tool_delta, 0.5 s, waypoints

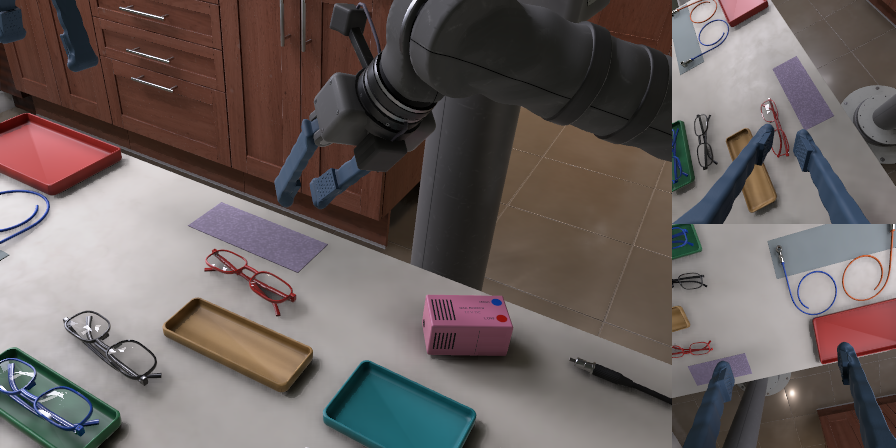R -328 260 715, 0 100 0, -81 0 59, 124. L -23 352 563, -46 81 38, 86 30 41, 25. Camera 499, 2 58 82, 100 -3 0

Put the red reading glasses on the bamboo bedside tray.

L487477602514539439500
